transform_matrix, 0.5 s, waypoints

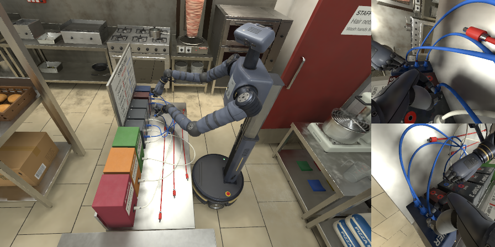R 666 -298 136, 72 -28 -64, -10 86 -50, 6, tips 17 36 123, 15 69 126, 7 45 63, -10 43 56, -22 42 51. L 628 -123 52, 68 9 -73, -13 99 0, 0, tips 28 -37 123, 16 -59 125, 7 -45 62, -10 -43 56, -22 -42 51. Base. Camera 366 924 1002, 1 -72 -70, -100 -7 6
right matrix: -0.689 -0.102 0.717 0.666 -0.423 0.861 -0.284 -0.298 -0.588 -0.499 -0.636 0.136; gripper: 0.006; thumb: 0.017 0.036 0.123; index: 0.015 0.069 0.126; middle: 0.007 0.045 0.063; ring: -0.010 0.043 0.056; little: -0.022 0.042 0.051
left matrix: -0.720 -0.129 0.682 0.628 -0.094 0.992 0.088 -0.123 -0.688 -0.001 -0.726 0.052; gripper: 0.000; thumb: 0.028 -0.037 0.123; index: 0.016 -0.059 0.125; middle: 0.007 -0.045 0.062; ring: -0.010 -0.043 0.056; little: -0.022 -0.042 0.051
base: 0.000 0.000 0.000

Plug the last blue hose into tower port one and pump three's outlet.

right matrix: -0.689 -0.101 0.717 0.595 -0.422 0.861 -0.284 -0.315 -0.589 -0.498 -0.636 0.165; gripper: 0.009; thumb: 0.016 0.031 0.123; index: 0.015 0.065 0.125; middle: 0.006 0.044 0.071; ring: -0.010 0.040 0.063; little: -0.021 0.039 0.057
left matrix: -0.720 -0.132 0.682 0.628 -0.097 0.991 0.090 -0.124 -0.688 -0.001 -0.726 0.052; thumb: 0.025 -0.065 0.110; index: 0.021 -0.032 0.112; ring: -0.010 -0.043 0.055
